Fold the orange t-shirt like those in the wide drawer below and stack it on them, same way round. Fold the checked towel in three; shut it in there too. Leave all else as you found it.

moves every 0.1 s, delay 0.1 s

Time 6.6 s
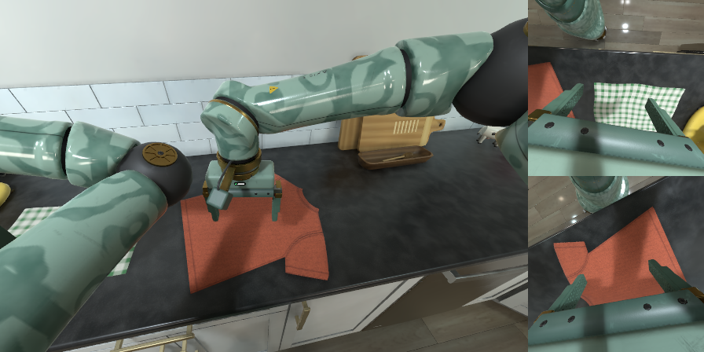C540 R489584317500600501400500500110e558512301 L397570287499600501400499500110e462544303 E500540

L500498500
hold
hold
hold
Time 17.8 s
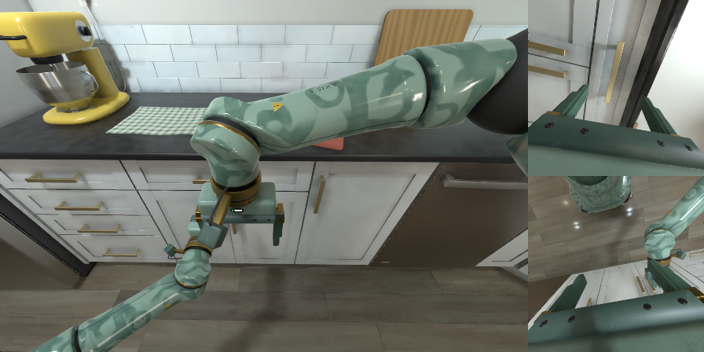C540 R489584303500600500400500500110e559513298 L457618360500499600500400499077e407606257 E500540

L500504534
L501504532e512492524
L501503519e507493516
L500501506e502497505
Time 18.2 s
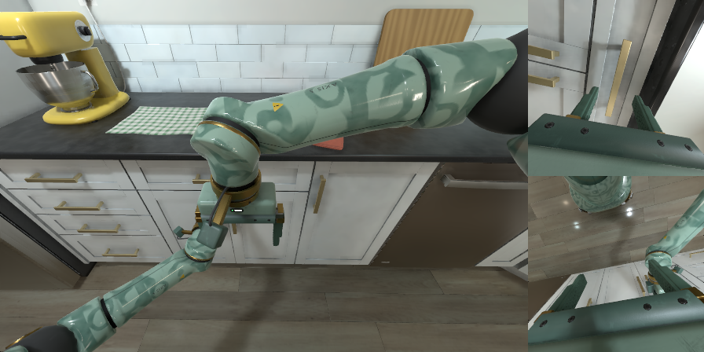C540 R489584302500600500400500500110e559512298 L457619375500500600500400500061e412603266 E500540

hold
hold
L500499508500501500494
L500500516500501500489
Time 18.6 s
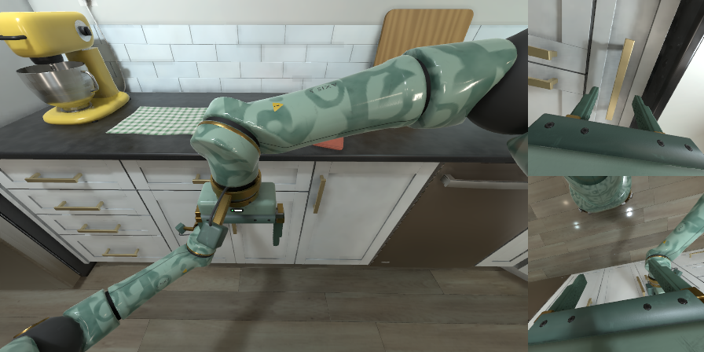C540 R489584303500600500400500500110e559513298 L457620376500500600500400500057e412603267 E500540

L501500519
L501500518500500500494
L500500518
L500500517
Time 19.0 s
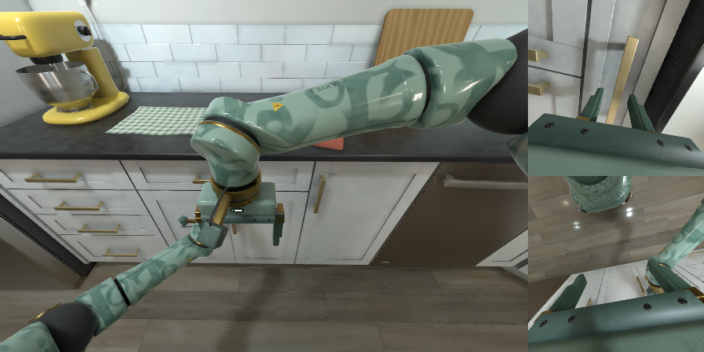C540 R489584303500600500400500500110e559513298 L457620384501500600500400500044e417600273 E500540

L500499510
hold
hold
hold
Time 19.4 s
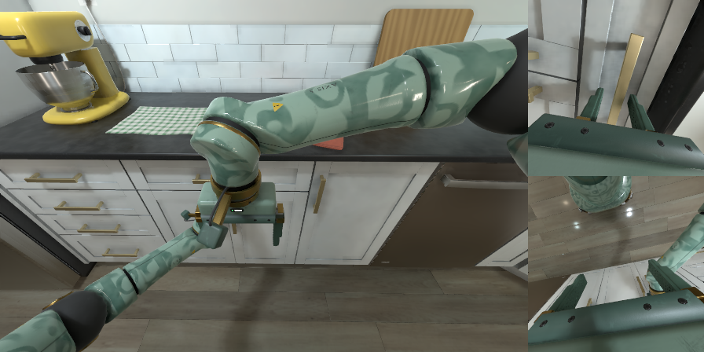C540 R489584303500600500400500500110e559513298 L457620388501500600500400500044e419599275 E500540

L500500500
L500500500500500501460
L500499499500500501460
L500499499500500500461
hold
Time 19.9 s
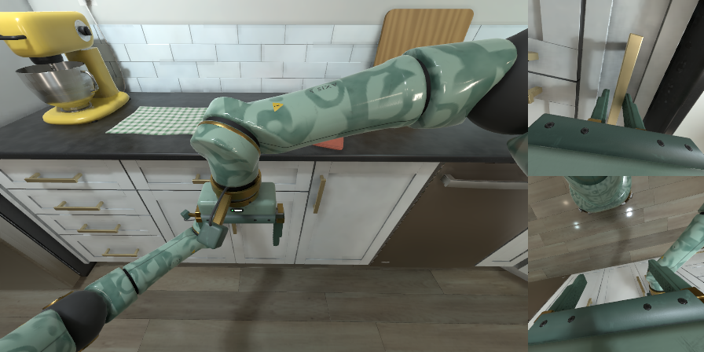C540 R489584303500600500400500500110e559513299 L457619388501499600501400499017e419599275 E500540

hold
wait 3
L500504496
L500505493
L500506490499500499500
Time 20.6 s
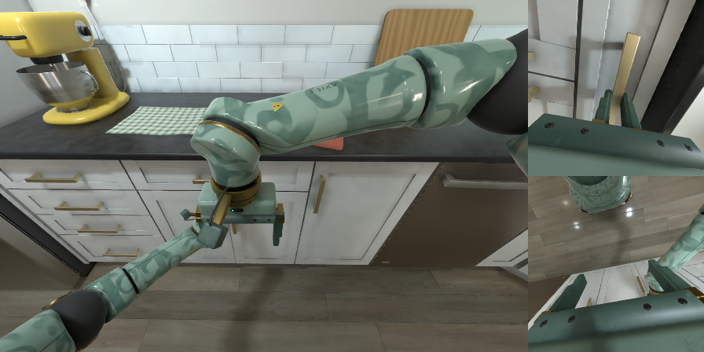C540 R489584303500600499400500500110e559513298 L457619388501499600501400499017e418599274 E500540

L500506487
L500507485
L500507481
L500507474
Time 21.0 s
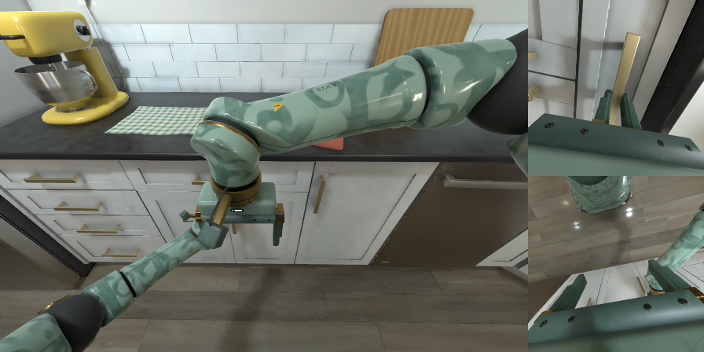C540 R489584303500600499400500500110e559513298 L457619384501499600501400499017e417601272 E500540

L500507467
L500507466
L500507469
L500507471e488506481
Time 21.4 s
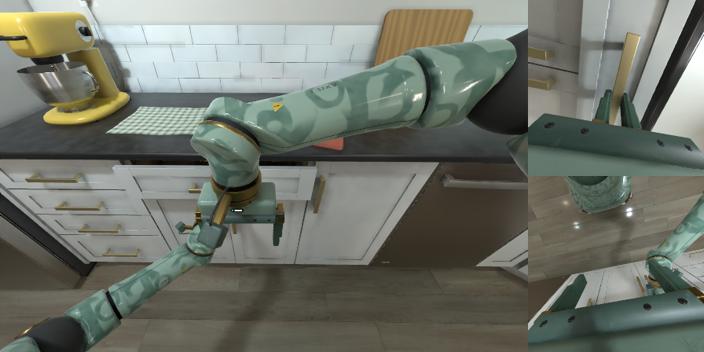C540 R489584303500600500400500500110e559513299 L457619373501499600501400499017e410605263 E500540

L500507470e488505481
L500507469498500499500e490505480
L500506469e491505479
L500506470e491505480
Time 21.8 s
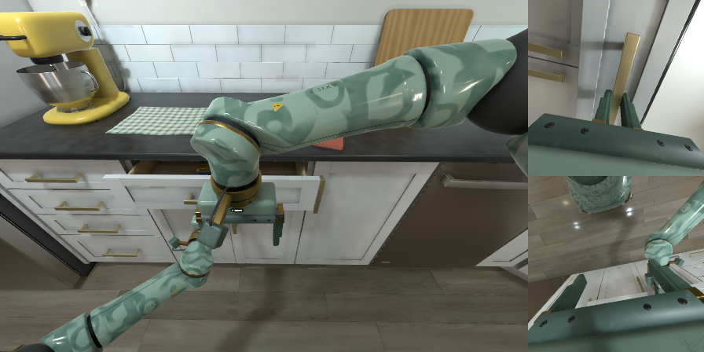C540 R489584303500600500400500500110e559513299 L457619360501499600501400499017e405606254 E500540

L500506470e492504480
L501506469e492503480
L501506469e493502480
L501506469e493502480
